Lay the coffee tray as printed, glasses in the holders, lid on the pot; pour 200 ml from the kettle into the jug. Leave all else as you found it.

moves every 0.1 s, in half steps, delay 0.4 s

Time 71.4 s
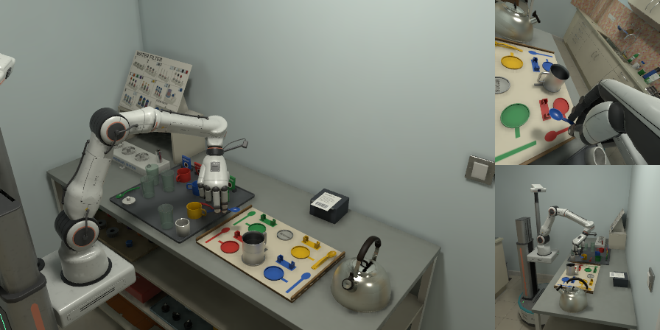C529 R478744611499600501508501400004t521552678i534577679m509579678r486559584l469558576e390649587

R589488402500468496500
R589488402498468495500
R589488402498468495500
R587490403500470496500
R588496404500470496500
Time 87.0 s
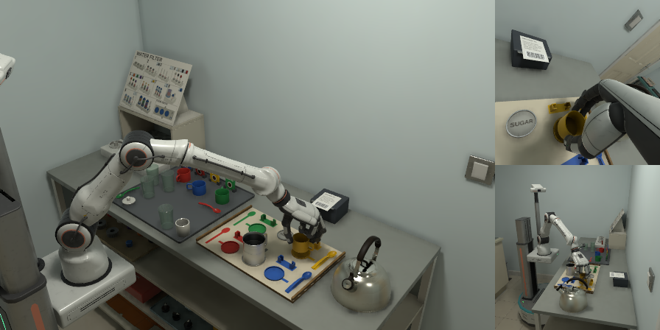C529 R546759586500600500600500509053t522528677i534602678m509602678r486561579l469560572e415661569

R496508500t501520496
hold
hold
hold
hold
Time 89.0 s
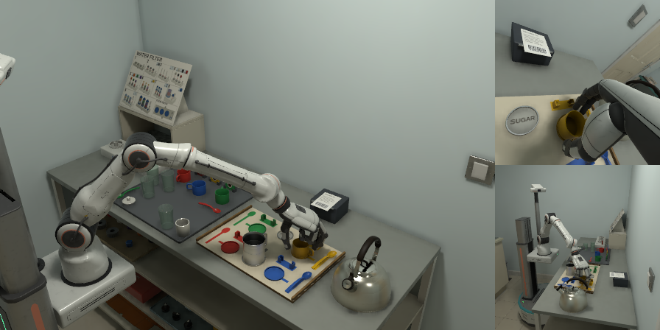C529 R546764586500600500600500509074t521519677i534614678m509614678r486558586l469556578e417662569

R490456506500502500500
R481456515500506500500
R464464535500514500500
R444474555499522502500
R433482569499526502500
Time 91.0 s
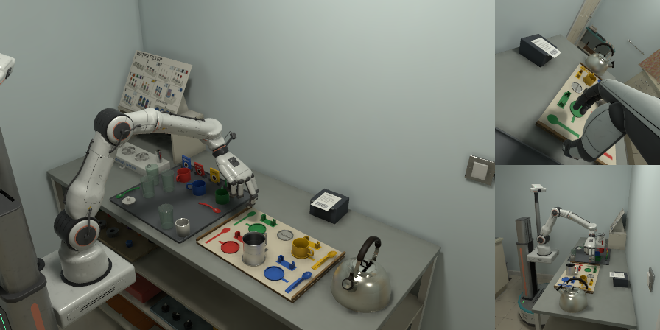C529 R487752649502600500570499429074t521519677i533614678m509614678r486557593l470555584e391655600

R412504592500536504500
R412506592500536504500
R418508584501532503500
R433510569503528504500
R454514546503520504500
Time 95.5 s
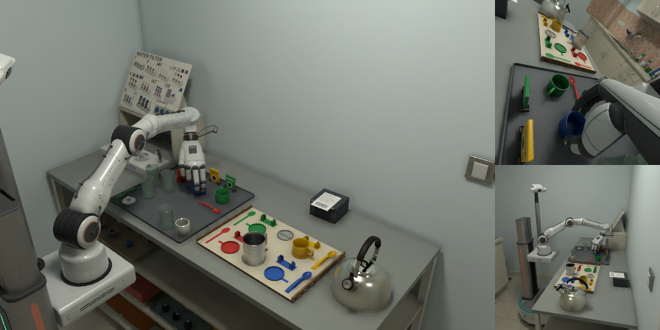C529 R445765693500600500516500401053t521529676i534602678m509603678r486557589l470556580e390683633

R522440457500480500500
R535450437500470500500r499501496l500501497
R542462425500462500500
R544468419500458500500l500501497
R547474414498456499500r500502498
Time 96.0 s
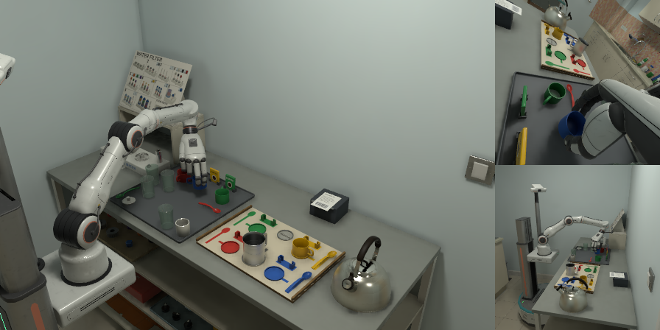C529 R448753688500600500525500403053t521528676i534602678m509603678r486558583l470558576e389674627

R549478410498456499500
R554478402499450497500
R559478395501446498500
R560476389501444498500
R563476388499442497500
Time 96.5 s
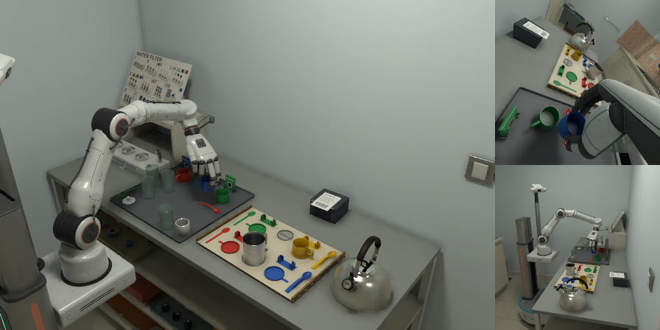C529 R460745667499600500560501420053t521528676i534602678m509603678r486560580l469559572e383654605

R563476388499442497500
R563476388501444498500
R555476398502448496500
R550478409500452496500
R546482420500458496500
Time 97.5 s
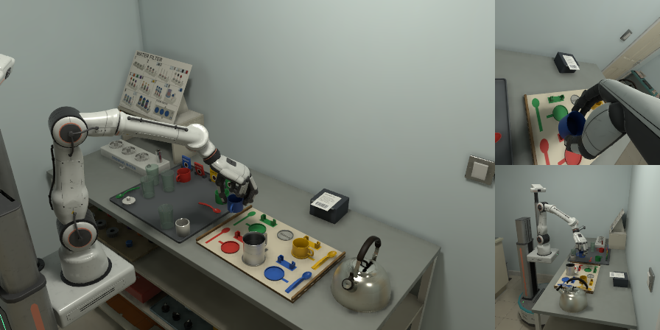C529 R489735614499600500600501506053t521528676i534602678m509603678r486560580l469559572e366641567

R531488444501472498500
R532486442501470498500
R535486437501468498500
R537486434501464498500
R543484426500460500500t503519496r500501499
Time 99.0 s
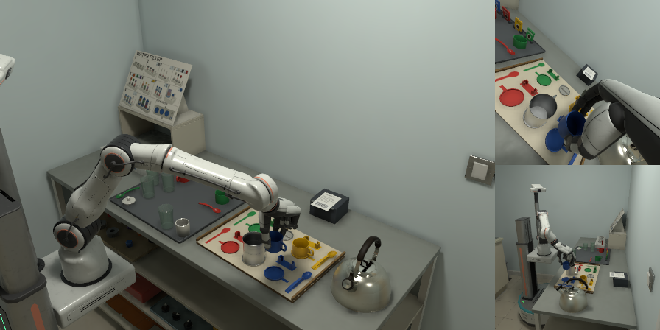C529 R521746558500600501546499589053t523528676i534602678m509603678r486561579l469559572e411659551

hold
R497498501500500500500
hold
hold
R495504502
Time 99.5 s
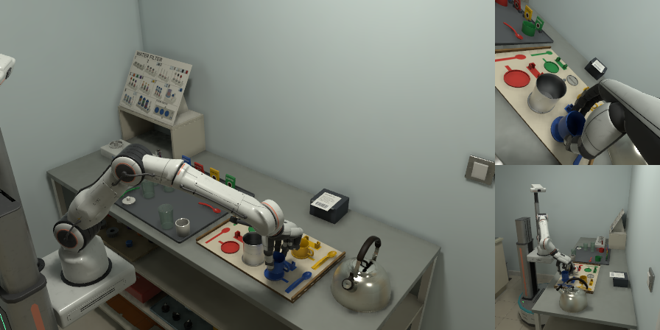C529 R521756557500600500545500589053t523528676i534602678m509603678r486561579l469559572e415662550

R491512504
R492520507
R495522504
R496522503t501519497m499490497
R496518500
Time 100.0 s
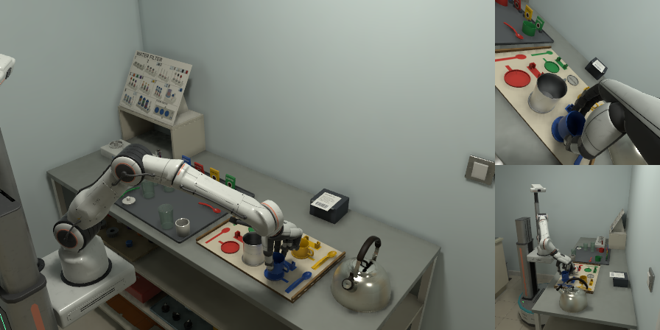C529 R521758557500600500545500589053t523528676i534602678m509603678r486561579l469559572e415662550

R497514501
R497508501
R497502501
hold
hold
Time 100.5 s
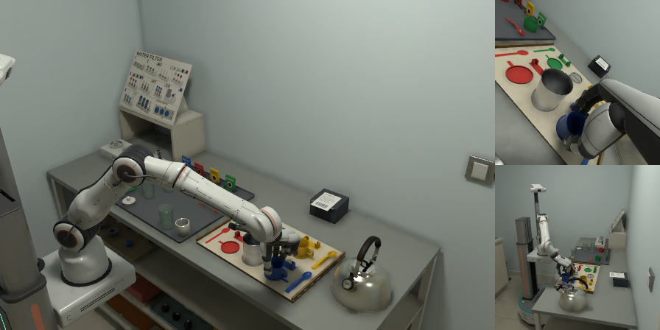C529 R520764558500600500545500589053t523528677i534602678m509602677r486561579l469559572e416663550

hold
hold
R497500501
R496500503
Rt500519497
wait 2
Rt501513498i499494499m500494498
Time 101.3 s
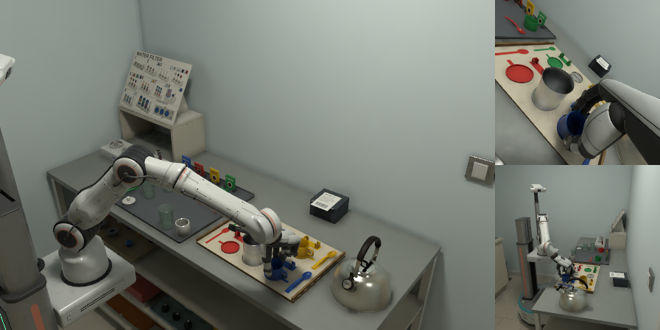C529 R520764558500600500545500589053t522528677i534602678m509602677r486561579l469559572e416663550

Rt500503500i500499500m500498500
Rt500499500i500501500m500501500
Rt500499500i500501500m500501500
Rt500498500i500502500m500502500
Rt500498500i500503500m500502500
Rt500494500i500508500m500507500r500499502l500499502
Rt500496500r500495505l501497507
Rr500497509l501498505
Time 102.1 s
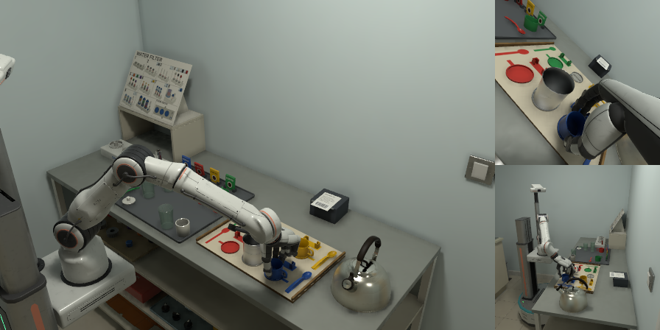C529 R520764558500600500545500589057t522526677i534603678m509604678r486561579l469559572e416663550

Rr500499505l502497505
R497496501r500500503l501499506
R497488501r500500503
R497476501l500501504
R500460500r500500503l500500502
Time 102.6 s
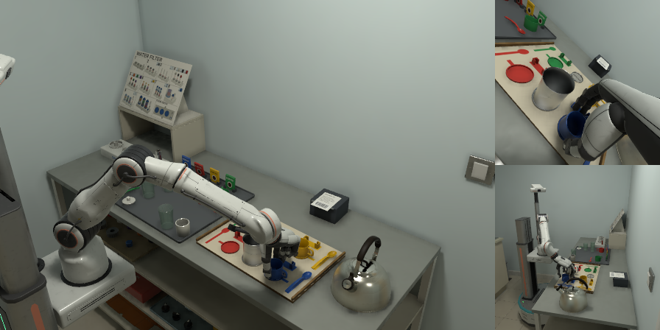C529 R520764558500600500545500589069t521521677i534611678m509611678r486557587l469556578e416663550

R500456500r500500503
R498464499r500500503l501500501
R497476501r500500503
R497488501
hold
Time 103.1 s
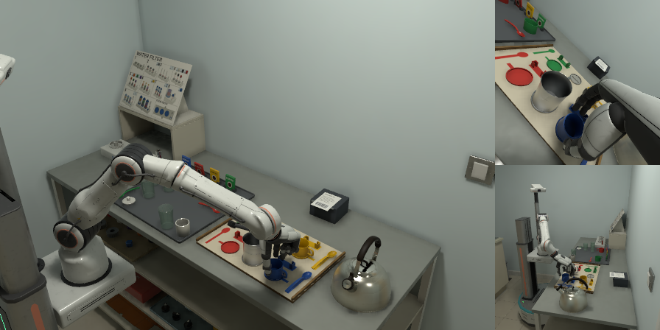C529 R520758558500600500545500589069t521521677i534611678m509611678r486557591l469556584e414661550

hold
hold
R496482503t500504500i500496500m500497500
R494466511t500510500i500491500m500491500
R484448535t500512500i500488500m500489500
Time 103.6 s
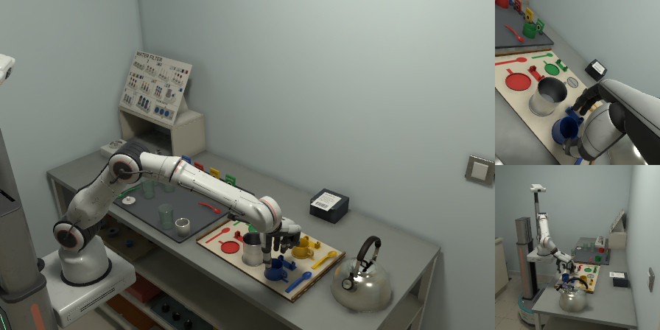C529 R520754558500600500545500589069t521521677i534611678m509611678r486557594l470556585e413661550

R474442563500502500500t500511500i500488500m500489500
R462452591500504500500t500510500i500488500m500489500
R453470611500506500500t500510500i500489500m500489500
R451486619t500509500i500495500m500496500
R450494623500504500500t500504500i500497500m500496500
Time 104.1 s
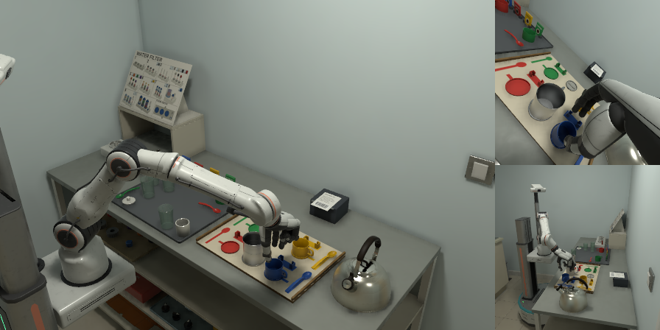C529 R518746563500600500545500589049t521531677i534601678m509601678r486557594l470556585e408656554

R449502620500506500500t500500499m501500500
R450504623502506501500t500504498i499496499m500496499r500500498l500500499
R451504621502504501500t500502500i500499500m500498500r499500500l500499500
R451504621503504499500t500505499i500498499m500498499r500500499l500500499
R449506620501506498500t501510498i499495499m500496499r500501497l500501497
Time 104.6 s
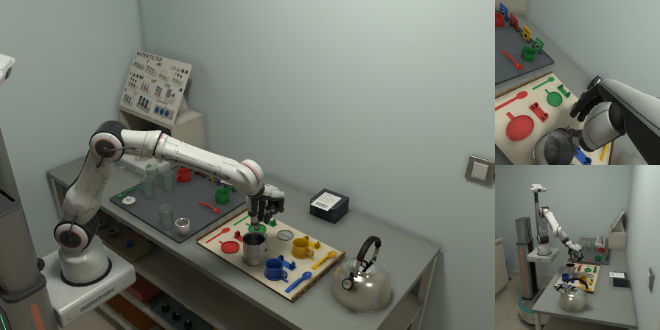C529 R506741594500600499550501587026t522543677i534589678m509590678r486557594l470556585e393648565

R449504620501506498500t500499501i500501501m500500501r500500501l500500501
R451504621503504499500t500501500i500500501m500499500r500500501l501500501
R451504619503504499500t499494502i501504501m500502501r500500502
R451506619502504501500
R451506621502506501500
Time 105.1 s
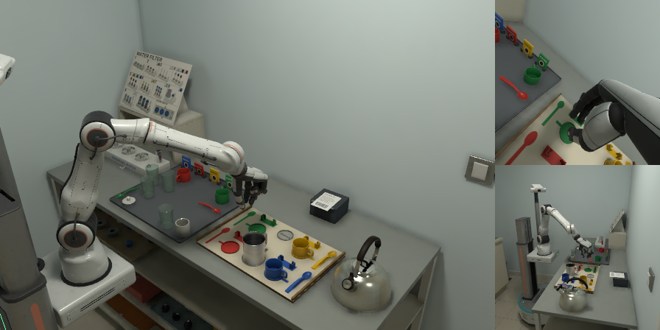C529 R493743628500600499554501584013t522551675i533584677m509586677r486557591l470556582e385645573

R452504622501506498500t500499500
R451504619501504498500
R451504621503504499500
R452506622503504499500
R452506622503506499500
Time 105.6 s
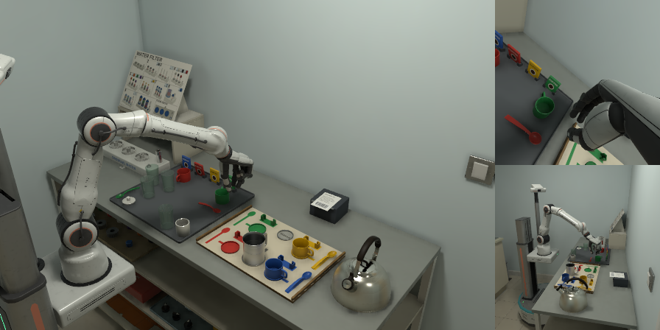C529 R481745662499600499559501581022t521545677i534588678m509588678r486557593l470556584e383646581

R452508617503506499500
R455510607503504499500
R461512597503504499500
R475514566
R486512536
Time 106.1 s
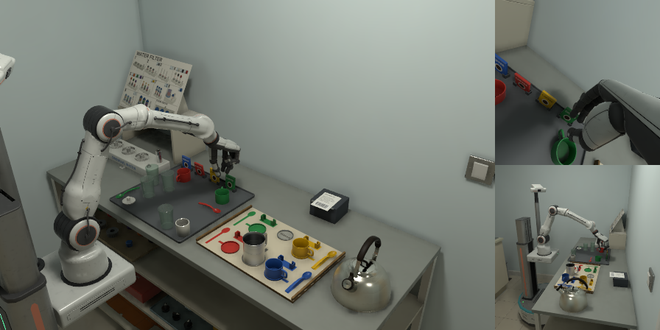C529 R468747695500600499563501578022t521545677i534588678m509588678r486557593l470556584e385650596

R495508513
hold
hold
hold
hold
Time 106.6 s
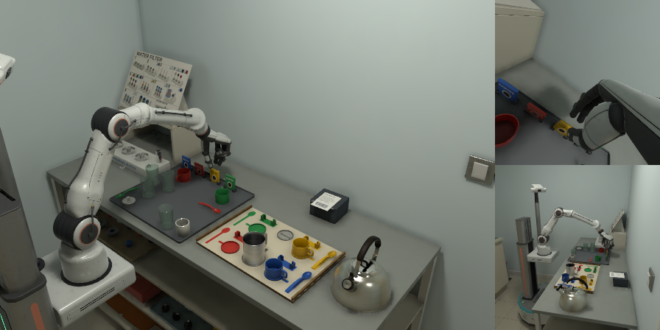C529 R460750715500600500564500577022t521545677i534588678m509588678r486557593l470556584e386655605

hold
R502498496
R503498495
hold
hold
hold
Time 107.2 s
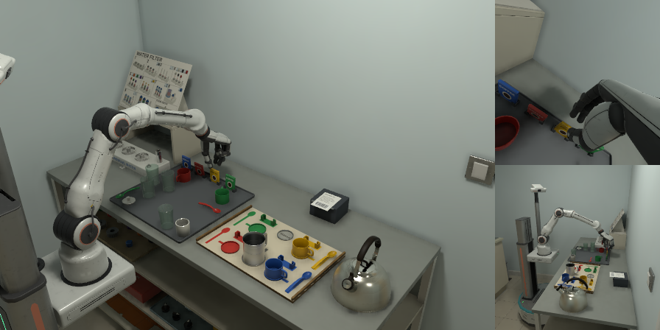C529 R460750715500600500564500577022t521545677i534588678m509588678r486557593l470556584e386655605

R501512498500504500500
R501526498500506500500
R501538498500506500500
R501538498500506500500
R499532497
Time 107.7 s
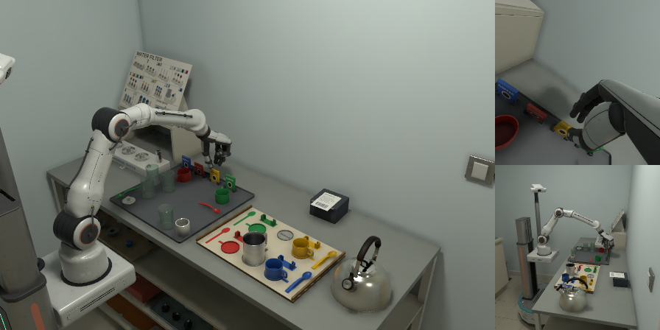C529 R461752715500600500566500575022t521545677i534588678m509588678r486557593l470556584e386655605

R499524497
R499512497
hold
hold
hold
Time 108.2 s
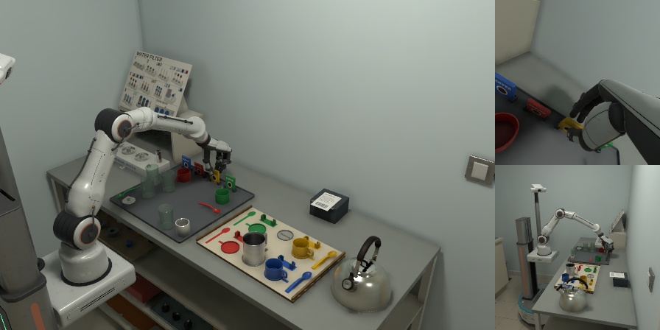C529 R461761715500600500568500573022t521545677i534588678m509588678r486557593l470556584e388658608

Rt500503500i500496500m500497500
Rt500505500i500494500m500495500
Rt500505500i500494500m500495500
Rt500505500i500494500m500495500
Rt500504500i500494500m500495500
Rt500504500i500493500m500495500
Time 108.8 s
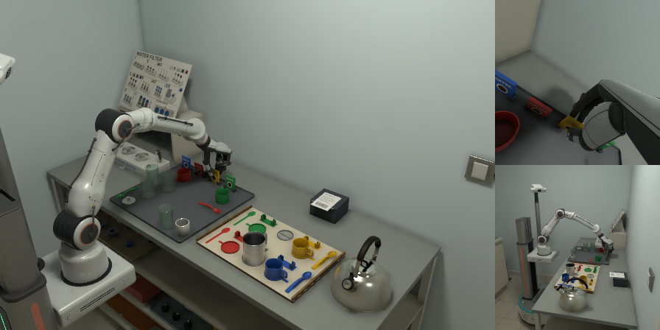C529 R461761715500600500568500573014t522548677i534584678m509584678r486557593l470556584e388658608

Rt500502500i499493499m500495500
Rt500503499i499498499m500499499
Rt500507497i499498498m500499498r500500498l500500499
Rt501512496i499497498m500498498r500500496l500500496
R501496498i499495498m500496498r500500496l501500496
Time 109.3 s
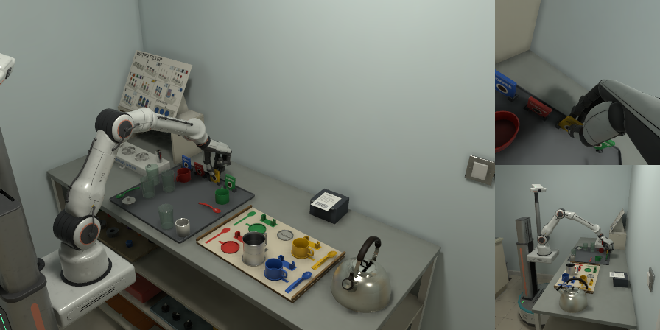C529 R461761715500600500568500573005t521551677i534577679m509578678r486557593l470556584e388658608

R500482500r500500496l501501496
R499462497m499495498r500500496l501501496
R500432496r500500496
R506410489r499501496l500501497
R521412473r499501496l500501497
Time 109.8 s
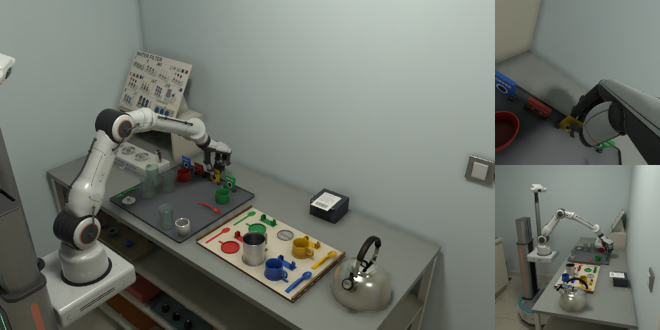C529 R461760715500600500568500573003t521554676i534577678m509579678r486557589l470556580e388657608

R541432452
R564462425r500501497l500501497
R579484406
R584500395
R585504398r499502499l500501499
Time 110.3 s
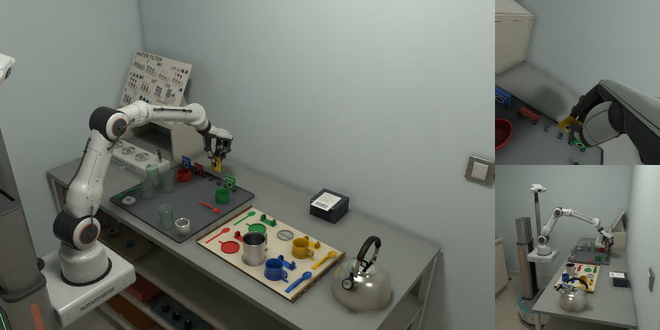C529 R466741709500600500568500573003t521553676i534577678m509579677r486558583l470558575e386653601

R585508398
R583508397
R583508397r500502499
R584506399
R585508398
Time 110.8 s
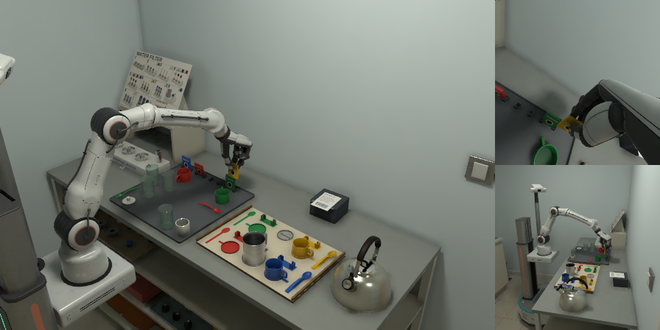C529 R488740682500600500568500573003t521553676i534577678m509579677r486560580l469560572e391651591

R584506399
R583506397
R583506397
R581506400
R585506398499500497500
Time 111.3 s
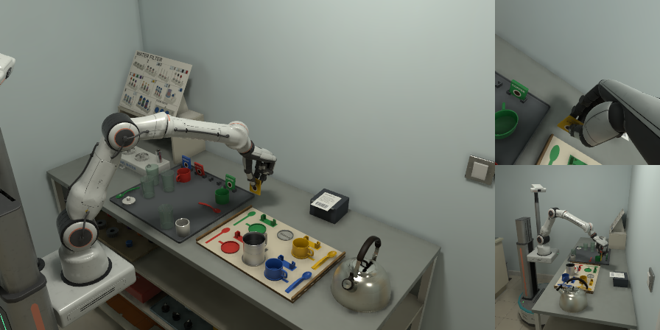C529 R511743654499600500568500573003t521553676i534577678m509579677r486561579l469560572e401654584

R584506399
R582506399
R579506404
R575506408
R569510416
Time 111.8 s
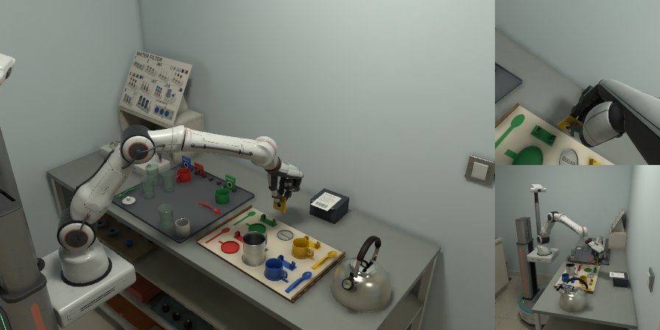C529 R534745626500600500568500574003t521553676i534577678m509579677r486561579l469560572e416663577

R562512424
R543516448
R523516469
R508508489
hold
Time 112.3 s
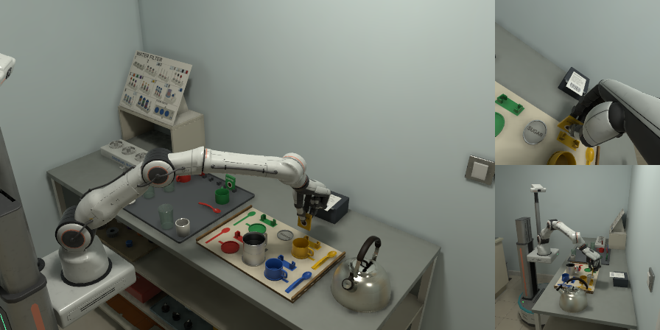C529 R554748602499600500568501574003t521553676i534577678m509579677r486561579l469560572e432680568

hold
hold
hold
hold
R495496502
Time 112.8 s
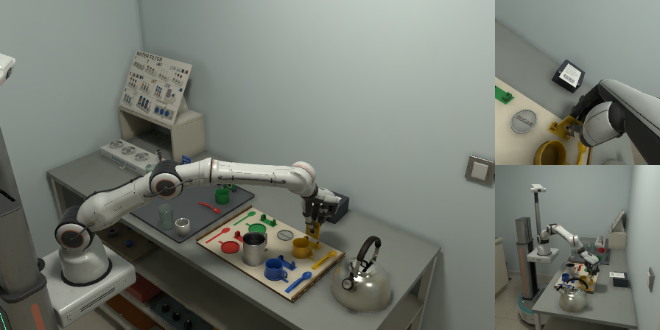C529 R557750597500600500568500573003t521553676i534577678m509579677r486561579l469560572e435685567

R494496503
hold
hold
hold
R496508498504502497500
R496520498506506497500
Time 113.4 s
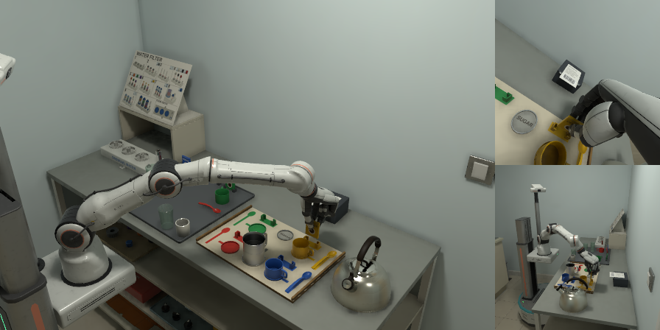C529 R557750598500600500568500573003t521553676i534577678m509579677r486561579l469560572e435684567

R495526497
R496526498
R498526499
R498524499
R497516501
R496508500
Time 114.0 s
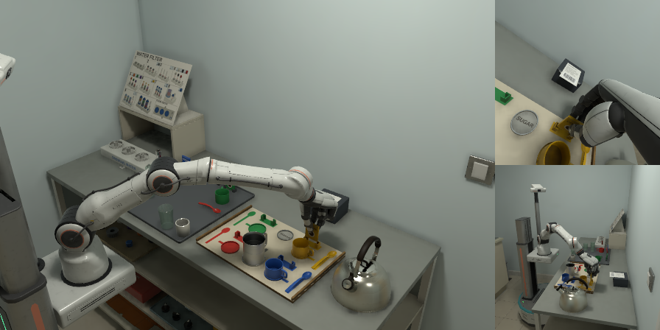C529 R557755598501600502570497572003t521553676i534577678m509579677r486561579l469560572e433682566

hold
hold
R497500501
hold
Rt501507499i499496499m500497499
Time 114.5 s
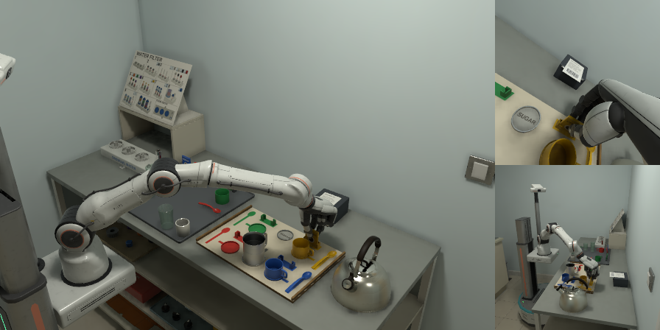C529 R557760598502600502570497572003t521553676i534577678m508578677r486561579l469560572e434683566

Rt500502500i500499500m500499500
Rt500499500i500501500m500501500
Ri500501500m500501500
Rt500498500i500502500m500502500
Rt500498500i500503500m500503500
Rt500495500i500507500m500505500r500499502l500499502
Rm500505500r500500505l500500504
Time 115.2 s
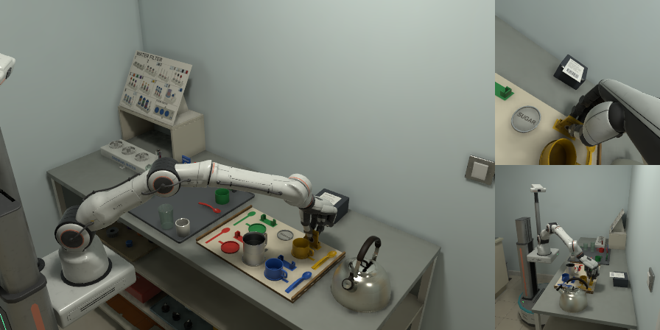C529 R557760598502600502570497572006t521552677i534578678m509579678r486561579l469560572e434683567

R498496499t500498500r500499506l501498504
Rr500495506l501497507
R498494499r500496506l501498505
R498482499t501500500r500499506l500500504
R496468500r500501505l501500502
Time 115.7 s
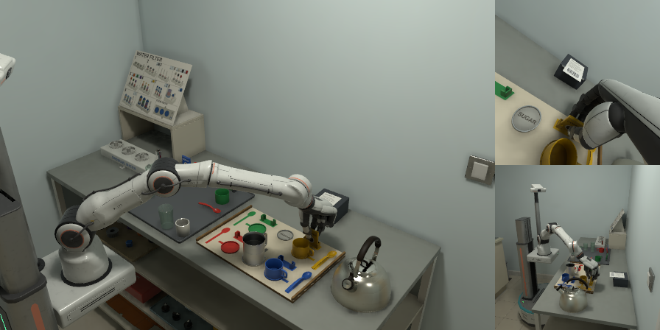C529 R557760598502600502570497572017t521547677i534586678m509586678r486560584l469559576e434683567

R491454504r500500503l500500502
R484448514r500500502
R464456538l500499502
R441468562
R423478582l501499501
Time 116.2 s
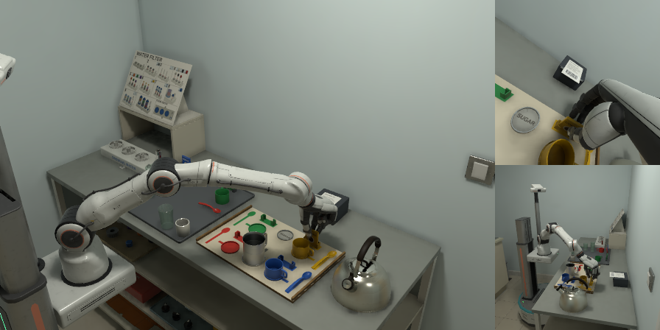C529 R557756598502600502570497572017t522547677i534586679m509586678r486557592l469557582e433681567

R413484592500498500500l501500501
R410492595499498502500
R410496595499498502500
R410498595
R411498593499498502500
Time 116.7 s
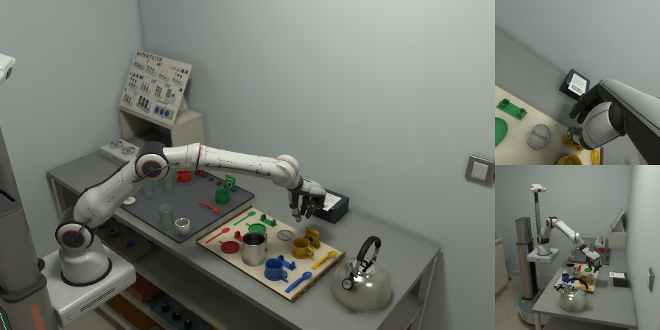C529 R543747613502600503570497572018t522547677i534586679m509586678r486557594l469555584e419665573

R410498595
R410498595
R409498597501498503500
R412498596
R412500594500498500500
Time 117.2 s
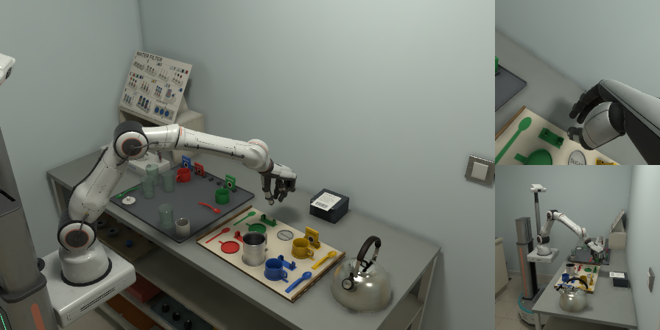C529 R520747640502600501569498573018t522547677i534586679m509586678r486557594l470556585e404654581

R411498593500498500500
R410498595
R412498594499498502500
R412500594499496502500
R413498592
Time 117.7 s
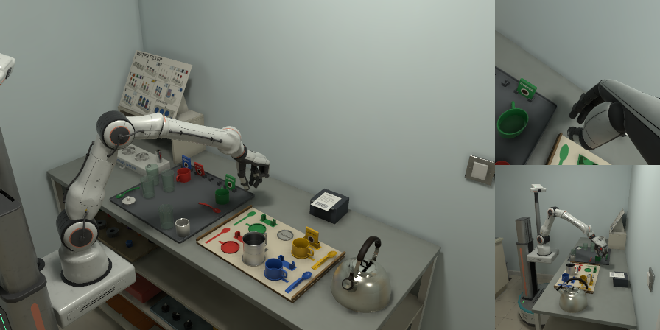C529 R493747670501600501568498573018t522547677i534586679m509586678r486557594l470556585e392650587

R412498594
R412500594502498501500
R412500594
R412498594
R412498596501498503500
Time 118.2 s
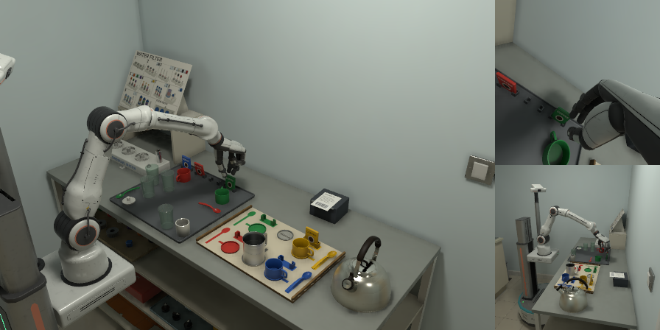C529 R472747694501600500567499575018t522547677i534586679m509586678r486557594l470556585e385650595

R412498594
R412500594500498500500
R413502592
R419504586
R430506574502498501500
